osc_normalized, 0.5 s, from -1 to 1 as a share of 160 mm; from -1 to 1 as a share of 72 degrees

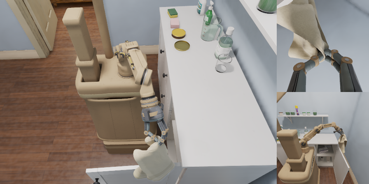R 200 -534 1119, 19 -72 -67, 87 -19 45, 0, tips 0 -5 119, 10 9 122, -10 10 123. Camera 157 -805 1749, -3 61 -79, 100 -1 -4

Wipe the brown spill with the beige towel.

[0.080, 0.072, 0.085, -0.011, 0.027, 0.048, 1.00, 0.000, 0.000, 0.000, 0.000, 0.000, 0.000, 0.000, 0.000, 0.000]
